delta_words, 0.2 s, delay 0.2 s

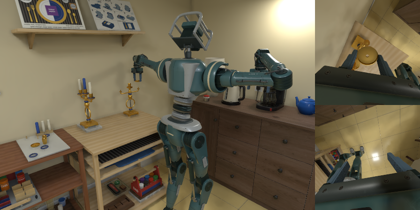R 615 287 1280, 0 100 0, 63 0 -77, 110. L -202 359 2081, 1 100 0, 87 -1 -50, 58. Base. Camera 696, 0 28 96, 100 2 0

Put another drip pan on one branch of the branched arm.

R right 0 L right 3 down 50 away 15 tipaway 0 close 12 B500500500
